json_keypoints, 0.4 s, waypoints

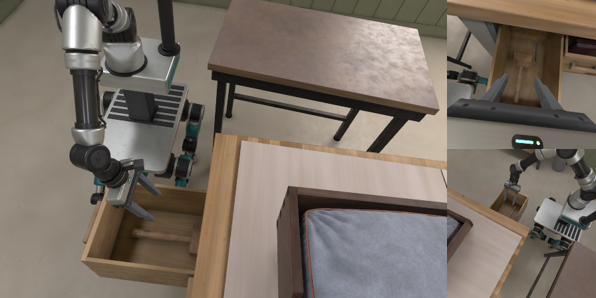R 537 228 305, -1 45 -90, 100 2 0, 73. Camera 899 429 1171, -57 -1 -82, -13 99 7
{"arm": {"points": [537.9, 174.7, 412.2, 490.1, 227.1, 304.9, 583.0, 229.2, 304.8]}}

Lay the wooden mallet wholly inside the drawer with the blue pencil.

{"done": true}
